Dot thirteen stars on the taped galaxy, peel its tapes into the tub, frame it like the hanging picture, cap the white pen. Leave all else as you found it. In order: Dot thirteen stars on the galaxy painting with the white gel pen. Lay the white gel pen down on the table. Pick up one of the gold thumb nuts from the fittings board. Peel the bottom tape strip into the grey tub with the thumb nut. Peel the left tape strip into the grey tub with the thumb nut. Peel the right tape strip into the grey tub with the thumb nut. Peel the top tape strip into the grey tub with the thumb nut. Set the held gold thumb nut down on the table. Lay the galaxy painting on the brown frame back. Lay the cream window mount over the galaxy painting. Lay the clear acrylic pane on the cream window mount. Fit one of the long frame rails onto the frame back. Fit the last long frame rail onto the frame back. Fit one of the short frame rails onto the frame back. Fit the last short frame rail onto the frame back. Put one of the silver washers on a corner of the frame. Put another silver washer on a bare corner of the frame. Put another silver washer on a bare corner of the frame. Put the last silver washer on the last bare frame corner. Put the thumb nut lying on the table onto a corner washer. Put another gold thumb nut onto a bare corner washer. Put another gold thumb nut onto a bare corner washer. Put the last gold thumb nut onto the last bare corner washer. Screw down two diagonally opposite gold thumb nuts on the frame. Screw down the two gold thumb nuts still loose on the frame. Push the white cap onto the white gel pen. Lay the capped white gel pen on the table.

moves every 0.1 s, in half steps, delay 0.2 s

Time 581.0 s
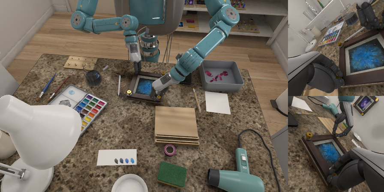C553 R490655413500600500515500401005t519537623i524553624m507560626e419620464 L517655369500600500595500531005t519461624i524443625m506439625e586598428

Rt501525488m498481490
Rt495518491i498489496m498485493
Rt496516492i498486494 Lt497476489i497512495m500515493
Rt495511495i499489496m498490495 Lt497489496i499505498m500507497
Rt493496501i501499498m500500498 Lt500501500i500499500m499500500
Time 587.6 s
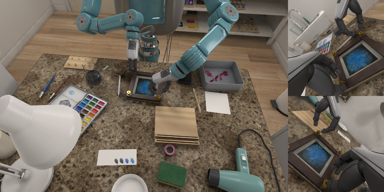C553 R487648406500600500494500400024t515527624i524567626m506566625e424619460 L518648374501600500599499514024t516473624i524434625m506434625e589595427

R484500447501428498500 L509498560501422503500
R485500445501428498500 L508500558501422503500
R483500441500424500500 L509498560502418501500
R484500437500418500500e488442464 L510500566500410500500
R484500437501416498500e502426449 L511498564498406499500
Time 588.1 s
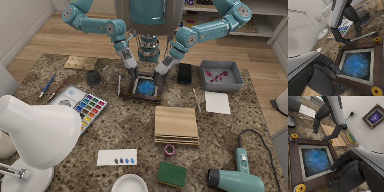C553 R484649392499600501557501418024t515527624i524567626m506566625e413608455 L520648390501600501566499575024t516473624i524434625m506434625e603601438

R484498437499422497500e526432445 L510498561499410502500
R483498439498426499500 L511498557500416500500
R488500449498434499500 L510500551501426498500
R492500461499446497500 L508500543501440498500
R494500477500466500500 L504500527499462497500
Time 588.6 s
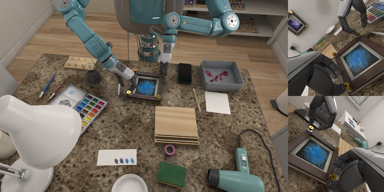C553 R480648377499600500595501468024t515527624i524567626m506566625e419595444 L523648404499600500500500600024t516473624i524434625m506434625e596611442

hold
L499502502501498498500
R498502499500500500500
hold
R500500500
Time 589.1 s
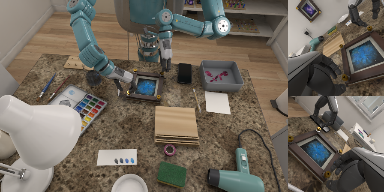C553 R479648373500600500599500488024t515527624i524567626m506566625e431591439 L524648409500600500477500597024t516473624i524434625m506434625e589617443

hold
R507510504 L494510491
R518522509499500502500 L489522481
R516528508 L492528483
R507528504 L497528493
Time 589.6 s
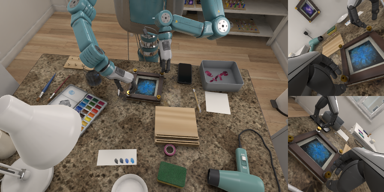C553 R481650374500600500599500488024t515527624i524567626m506566625e432593439 L523650407500600500477500597024t516473624i524434625m506434625e588617443

R502518501 L500518500
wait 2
L500500500
Rt500501500i500497499m500499500 Lt500499500m500501500
R500500500500502500500t500505500i500494499m500496500 L500500500500502500500t500496500i500503500m500504500
R500500500500504500500i500494500m500496500 L500500500500504500500
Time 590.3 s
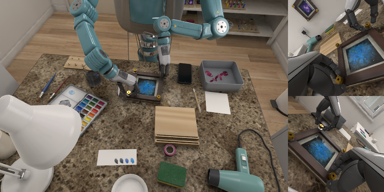C553 R482654374499600500599500488024t515527624i524566626m506566625e433594439 L522654406500600500477500597024t516473624i524434625m506434625e588618444

R500500500500506500500t500505500m500496500 L500500500500506500500t499496500i500503500m500504500
R500500500500506500500t500504500i500496500m500496500 L500500500500506500500t499496500i500504500m500504500
R498500499500508500500t500504500i500495500m500496500 L500500500500508500500t500496500m500504500
R500500500500512500500t500499500i500495500m500496500 L500500500500512500500t500496500i500504500m500499500
R498502499500538500500i499500500m500495500 L501500498500536500500t500501500i500504500m500499500
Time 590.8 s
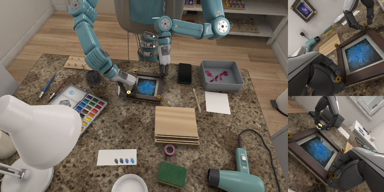C553 R482654374499600500599500484012t515532625i524559625m506560625e432595440 L522654406500600500482500598014t515468624i524439625m506439625e589618444

R497502501500568500500t501506499i499498499m500499500 L501500498502566501500t500498499i499500500m500502499
R499502502498582499500t502512497i499496498m500498498 L502500501502584501500t501492498i499501499m500505499e579450499
R499500502498586499500t502516495i498492497m500495496 L502500501500586500500t501487496i499504498m500507497
R502500501499586497500 L500500500499586502500t501487496i499506498
R502500501499590497500t501513496m499494497 L500500500501590503500t500491497m500506498
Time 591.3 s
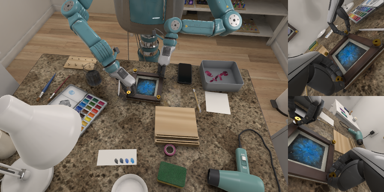C553 R481654375499600500574501433009t515535624i524558625m507559625e419598446 L523654406501600500538500592010t516465624i524440625m506440625e604609444

R503500499499594497500 L502500501502594501500i499504499m500505499
R503500499500592500500t502512496 L501500498502592501500t500490497m500505498e517436473
R501498498500590500500 L501500498502588501500t500489496i499506498m500506497
R501500498500588500500 L501500498502584501500
R501500498500588500500 L501500498500586500500
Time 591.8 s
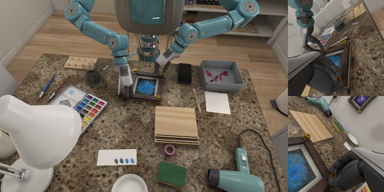C553 R482654375500600500502500400009t514535624i524558625m506558624e425605447 L523654406501600500594499535009t516465624i524441625m506441625e611594440

R500500500500588500500 L498500499499588502500t499489497
R500500500500594500500e595490478 L497500501501594503500
R502500501502600501500t502511497i499493498m500495499e602464471 L497498501502600501500
R502500501502590501500t502509497i499494498m500496499e595448471 L497498501500592500500
R502500501500574500500t502511497e582446477 L497498501500576500500
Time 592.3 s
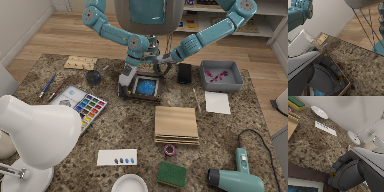C553 R482654374500600500427500432009t514535624i524558625m506558625e447604443 L523654406500600500589500455009t516465624i524441625m507441625e600592431

R502500501500564500500t502512496i499493497m500494497e584444485 L499498502500564500500
R502500501502552501500t502513496 L499498502500552500500
R502500501500528500500t502511497m500495498 L499498502500530500500
Rt502510497i498494498m500496498
R499500502500500500500t502509497
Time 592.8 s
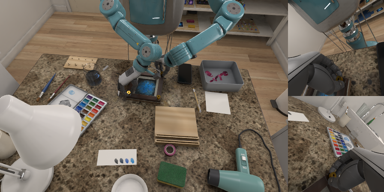C553 R482654374500600500403500477008t514535624i525558625m506559625e467592440 L523654406499600501555501416009t516465624i524441625m507441625e587592425

Rt502508498i498494499m500496499
R500500500
Rt501505499i499496499m500498499 Lt499493498i500503499m500504499
R500500500500498500500t500501499i500499499m500500499 L500500500500496500500t500499500i500501500m500501500
R500500500500494500500t500499500i500501500m500501500e483498494 L500500500500494500500t500501500i500499500m500499500
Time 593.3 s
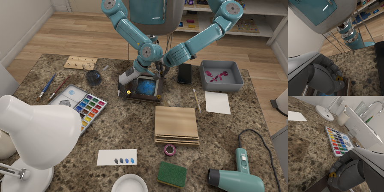C553 R482654374500600500403500478009t515534624i524558626m506559625e467592440 L523654406500600500554500416009t516465624i524441625m507441625e587592425

R500500500500492500500i500502500m500501500 L501500503500492500500t500501500i500498500m500499500
R500500500500482500500t500498500i500502500m500502500 L502500501500482500500t500502500i500498500m500498500
R500500500500456500500t500498500i500503500m500503500 L502500501500456500500t500502500i500497500m500497500
R500500500500434500500t500495500i500506500m500506500 L500500500500434500500t500505499i500496500m500494499
R497500501500418500500m500506500 L500500500500418500500t499505500m500496500e569496530
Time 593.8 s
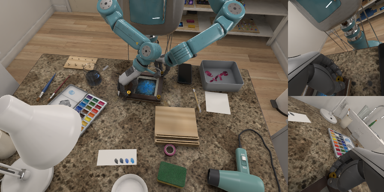C553 R482654374500600500406499466014t514532624i524561626m506561625e463593439 L523654406500600500564500423014t516468625i524439625m507439625e589592426

R499500502500406500500t501497500m500503500 L502500501500406500500i500497500
R499500502500400500500e392494509 L501500503500400500500
R502500501503402499500 L500502504500402500500e555510540
R500498500503404499500 L498500503502406501500e538542548
R500498500501402498500 L499500502502404501500e520574558
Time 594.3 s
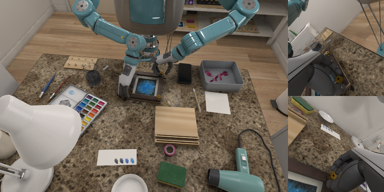C553 R482654375499600500468499405024t515528624i524566626m506566625e430595440 L523654406501600500600499501024t515473625i524434625m507434625e609592437

R498498499501402498500 L500500500500400500500e501576553
R499498497501410498500 L499500497498406499500
R499498497501416498500 L499498497498414499500
R499500497498422499500 L501500498500420500500
R498498496498428499500 L501502498500426500500
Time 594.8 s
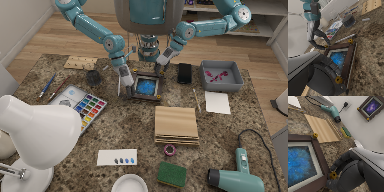C553 R482655375499600501543501410024t515528624i524566626m506566625e418590442 L523654407500600500571500570024t515473625i524434625m507434625e610606447

R498498496500430500500 L498502499498428499500
R500498496500428500500 L498502499499428497500
R503502499500424500500 L498500499501424498500
R502500501500420500500 L500500500501422498500
R503500502500440500500 L499502502499442497500e440522497
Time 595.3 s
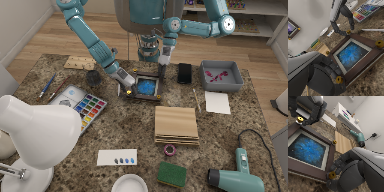C553 R481654374499600500589501455024t515528624i524566626m506566625e420589441 L522654406499600500511500599024t515473625i524434625m507434625e597619449

R502498501500472500500 L499502502499474497500
hold
hold
R500500500500502500500t500502500i500497499 L500500500500502500500t500497500m500501500
R500500500500504500500t500506500i500493499m501496500 L500500500500504500500t500494500i500504500m500505500
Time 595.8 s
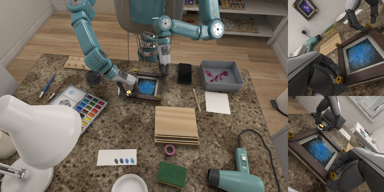C553 R482654375500600500599500488024t515528624i524566626m506566625e432591438 L522654407500600500477500597024t515473625i524434625m507434625e586624449

R500500500500506500500i500494500 L500500500500506500500t500494500
R500502500500508500500i500496500m500495500 L500500500500508500500t500495500i500504500m500505500
R500502500500510500500t500504500i500495500m500495500 L500500500500510500500t500495500i500504500m500505500
R500500500500514500500t500499500i500495500m500495500 L500500500500516500500t500500499i500504500m500505500
R498500499499538502500i499500500m500498500e457492511 L500502500500538500500t500500499i500504500m500500499
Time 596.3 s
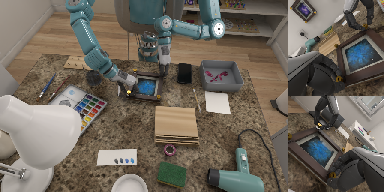C553 R482654375500600500598500482013t515533625i524559625m506561625e429591439 L522654407500600500483500599013t515467625i524439625m507439626e588623449

R498502499499562502500t500506498i499498499m500498499 L500502500500560500500t500495499i499500500m499502499
R497500501498572499500t501512497i498496498m499497498 L499500502500572500500t500489497i499501499m499504498
R499500502499572497500t501515495i499493497m499495497e459488512 L500500500502572501500t501485496i499504498m499506498
R502500501499570497500t502513496e477510514 L501500498502570501500i499506498m500507497
R503500502501574498500i499493497m500494497e492534516 L501500498502572501500t500487496i499507498
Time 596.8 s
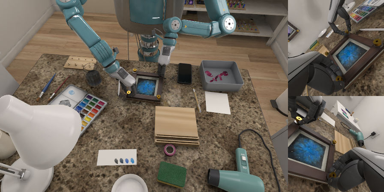C553 R481654375499600500581501442009t514535624i524559625m506559625e420588441 L522654407500600500528500596010t516465624i524439625m506441625e598618449

R502498501501582498500i498493498 L501500498500580500500
R503498499498590499500 L501500498502588501500t499491498i499504499m500504499
R504498498498594499500 L501500498501594503500t499490497m500505499
R502498497498598499500 L501500498501594503500t499488496i499506498m500506498e502446463
R501500498500598500500 L501500498500594500500t499487495m500507497
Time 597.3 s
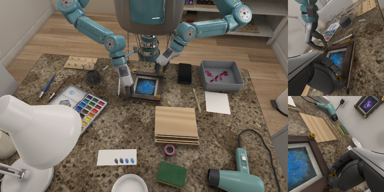C553 R482655375500600500522500402008t514535624i524558625m506559625e418594444 L523654406501600501585499553009t516464624i524440625m506441625e610605446

R500498500500598500500 L499500497500596500500
R500498500502600501500e597506482 L498500499502600501500t499488496
R502500501502602501500e610488481 L499500502502604501500
R502500501501594503500e607470481 L499500502500596500500
R502500501499578502500e594460484 L499498502500580500500
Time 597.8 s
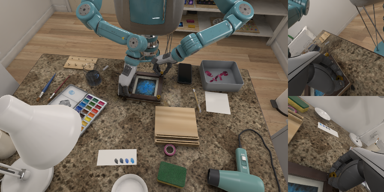C553 R482655374501600500430500428008t514535624i524558625m506559624e444599440 L523654406500600500591500459008t516464624i524440625m507441625e600597434

R500500500500566500500e589458491 L500498500500566500500
R500498500500558500500 L500500500500556500500
R500498500500536500500t504511497i499494498m500495499 L500500500500536500500
Rt504513496i499493497m500495498
Rt504508498i499495499m500496499
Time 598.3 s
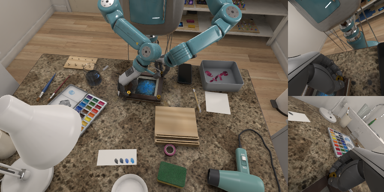C553 R482654374500600500403500477009t514535624i524558625m506559625e467590439 L523654406500600501555501416008t516464624i524440625m507441625e586596427

Ri499495498
Rt502507498i499496499m500497499 Lt499490497i499504499m500505498
R500500500500498500500t500503499i500499499m500499499 L499498502500498500500t500497499i500501499m500502499
R500500500500496500500t499500500i500501500m500501500 L501498503500496500500t500501500i500499500m500499500
R502500501500494500500t500499500i500501500m500502500 L501500503500492500500t500501500i500499500m500499500
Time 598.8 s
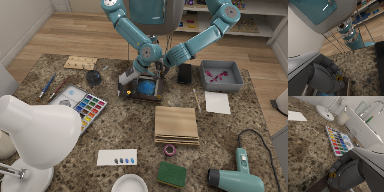C553 R482654374500600500403500477010t515534624i524558625m506559625e467590439 L523654406500600500555500416009t516465624i524440625m507441626e586596427

R500500500500488500500t500498500i500502500m500502500 L502500501500486500500t500501500i500498500m500498500
R500500500500464500500t500498500i500502500m500503500e436508489 L502500501500464500500t500502500i500497500m500497500
R500500500499438502500t500495500i500506500m500505500 L502500501500440500500t500506500i500494500m500493500
R499500502500422500500m500506500 L502500501500422500500i500496501
R499500502502410501500t501497500i499504500m500503500 L500500500500408500500
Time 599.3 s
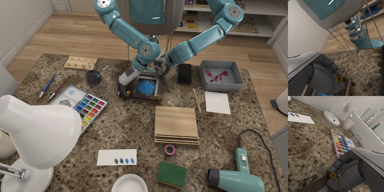C553 R482654374500600499412499452017t514531624i525562625m506563625e454592437 L523654406500600500575500434017t516469625i525436625m507437626e593597430

R499500502502400501500e390488505 L500500500500400500500m500499500
R501500503501396498500 L501500503500398500500i499500500
R500498500501396498500t500499500 L500500504500398500500e545530553
R500498500501396498500 L498500503501396503500t499500500e518566564
R500498500501398498500 L500500500499396502500
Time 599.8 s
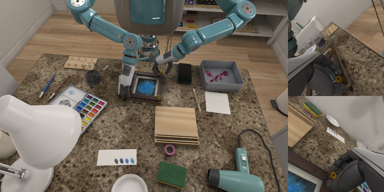C553 R482655375499600500473500404023t515528624i524566625m506566625e431591438 L523654406501600500600499507024t516473625i524434626m507433626e608598439

R500500500501408498500e460468507 L501500498500406500500
R499498497501420498500 L499500497500418500500
R500498496500428500500e494470494 L498502499500424500500
R500498496500432500500 L498502499498430499500
R499498494500436500500 L500500500499434497500
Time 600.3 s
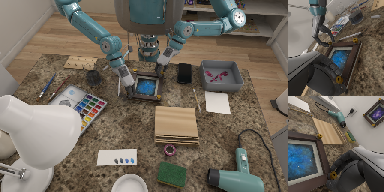C553 R482655375499600500559501419024t515527624i524566625m506566625e417582440 L523654407499600500556500583024t515473625i524434626m507433626e605614451

R499498497500436500500 L500500500501436498500
R500500500500432500500 L500502500501432498500
R503500499500424500500e557542494 L498502499499426497500
R502502501500428500500 L498500499499430497500
R501502503501454498500 L499500502500458500500
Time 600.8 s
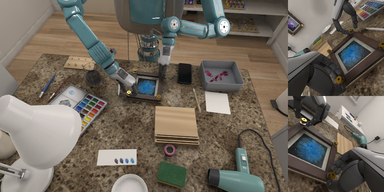C553 R482654374499600500595501468024t515527624i524566625m506566625e425589439 L523654406500600500496500600024t515473625i524434626m507433626e590625453

L499500502500486500500
hold
R500502500499500502500
hold
Rt500503500i500497500m500497500 Lt500496500i500505500m500504500
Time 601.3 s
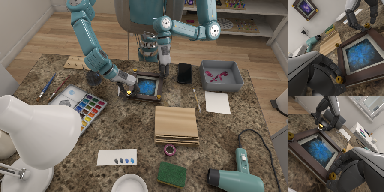C553 R482654374500600500599500488024t515527624i524566625m506566625e432590438 L522654407500600500478500597024t515473625i524434626m507433626e584627453

R500498500500504500500t500505500i500495500m500495500 L500500500500502500500t500494500i500506500m500506500
R498498499500506500500i500495500 L500500500500504500500i500507500m500506500
R498500499500506500500t500504500i500495500m500495500 L500500500500506500500t500495500i500507500m500506500
R500500500500506500500t500504500i500495500m500495500 L500500500500506500500t500495500m500506500
R502500501500508500500t500504500i500499500m500495500 L500500500500508500500t500497499i500503499m500502499
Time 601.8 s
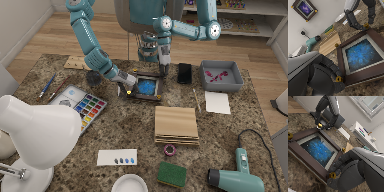C553 R482654374500600500599500485014t515532624i524561626m506561625e430590438 L522654407500600500480500598013t515468625i524440626m507439626e584627453

R499502502500516500500t500502499i500498499m500499499 L499502502500518500500t501491497i499505497m499504497
R497502501500540500500t501508497i499496498m500498498 L499502502500542500500t501486495i498507497m499506496
R497502501500564500500t502512496i499494498m500495497 L500500500500562500500
R500500500500572500500t502513496i499493498m499493497 L501500498500572500500t501489496m500505498
R502500501498572499500e465486510 L501500498500572500500t500492497i499506498m500504498
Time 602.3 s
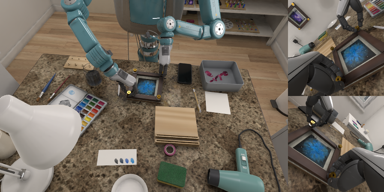C553 R482654374499600500593501464010t515534624i524559625m507560625e425590440 L522654407500600500503500600009t515465624i524442625m506441625e589626453

R502500501499570497500t502511497e479510515 L501500498502570501500t500490497
R502500501499574497500i498494498m500495498e494532517 L501500498502572501500t500488496i499507497m500505498
R502500501500582500500 L501500498501580503500
R501500498500588500500 L501500498501586503500t500487496
R501500498498594499500 L501498498500592500500
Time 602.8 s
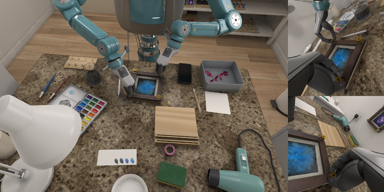C553 R482655375499600500544500410008t514535624i524558625m506559625e417592444 L522654406500600500570500571009t516466624i524443625m506442625e607612451

R501500498498600499500 L501500498500596500500
R501500498500604500500 L499500497502602501500
R501500498500606500500t504511497e594512480 L499500497502604501500
R500500500502608501500 L499498497500606500500
R500500500502606501500e613486480 L498498499500606500500
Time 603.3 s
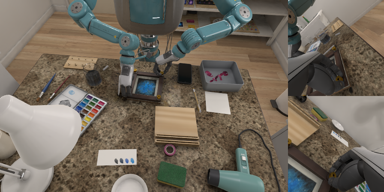C553 R482655374501600499458500409009t514535624i524558625m506559625e434599441 L523654406500600500600500491009t516465624i524442625m506442625e605602440

R501502503502592501500e605468482 L497498501502594501500t499488496i498507498
R501500503502574501500e593460489 L499498502502576501500
R499500502502564501500 L499498502500564500500
R499500502500552500500 L499500502499552497500
R501500503500530500500 L500498500499528497500t498492497i499505498m500503498
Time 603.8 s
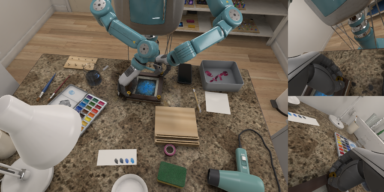C553 R482655374500600500406500465009t515535624i524558625m506558625e460592439 L523654406499600500565501424009t516465624i524442625m506441625e589600430

Rt503508497i499495498m500497498 L500498500m500503499
Rt503507498m500498499 L500498500500502500500
Lt498492498
Rt502507498m500497499 L500498500500500500500
R500500500500498500500t501504499i499497499m500498499 Lt499495499i499503499m500502499
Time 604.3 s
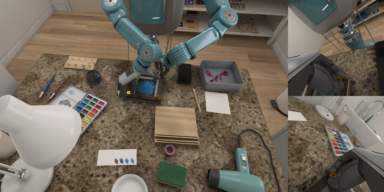C553 R482655374500600500402500478009t515535624i524559625m506559625e467590440 L523654406500600500554500416009t515466624i524442625m506441625e585599428

R500500500500496500500t500501500i500499500m500499500 L500500500500496500500t500499500i500501500m500501500
R498500499500494500500t500499500i500501500m500501500 L500500500500494500500t500501500i500499500m500499500
R500500500500494500500t500499500i500502500m500502500 L500500500500492500500t500501500i500499500m500498500
R501500498500482500500t500498500i500502500m500503500 L500500500500482500500t500502500i500498500m500498500
R499500497500458500500t500498500i500503500m500503500 L500500500500458500500t500502500i500497500m500497500
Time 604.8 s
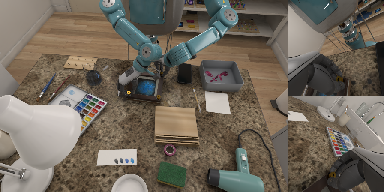C553 R482654374500600500403500475012t515533624i524560625m506560625e466591439 L523654406500600500557500418012t515467624i524441626m506440626e586600429

R498500499500436500500t500495500i500505500m500505500e403512492 L500500500500436500500t500505500i500493500m500495500
R499500502500422500500m500505500 L502500501500422500500t500504500
R499500502502408501500m500503500 L502500501500408500500i500497500
R499500502500398500500 L502502501500398500500
R499498502500396500500e397484512 L501500503500396500500
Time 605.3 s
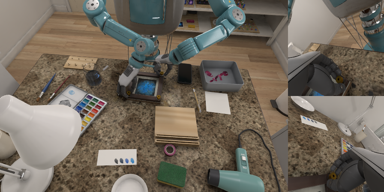C553 R482655374500600499428499431022t515528624i524566625m506566625e447594438 L523654406500600500590500456023t515472624i524434626m506434625e596602434

R500498500500398500500 L498500503502398501500e542520546
R501500498501398498500 L499500502502398501500
R501500498501402498500 L500500500500402500500e502546542
R500498500501412498500 L498498499500412500500
R500498500501422498500e481462497 L498500499500420500500
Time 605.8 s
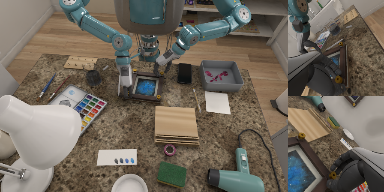C553 R482655375499600500522500402023t515528624i524566625m506566625e420589441 L523654406500600500585499553024t515472624i524434626m506434626e609609448

R499498497501428498500 L499502497498426499500
R499496494500432500500 L500502500498430499500
R499500497500434500500 L500500500500432500500
R499500497500434500500 L500500500500434500500
R499500497500428500500 L498502499499430497500
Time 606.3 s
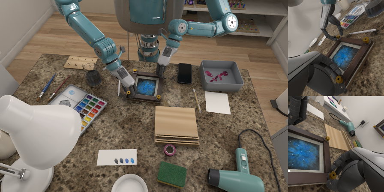C553 R481654374499600500573501432023t515528624i524566625m506566625e417584441 L523654406500600500539500592024t515472624i524434626m506434626e602618453

R501500498500422500500 L498500499499424497500e423534498
R503500502500432500500 L499500502501434498500
R503500502498462499500 L499500502500464500500
hold
hold
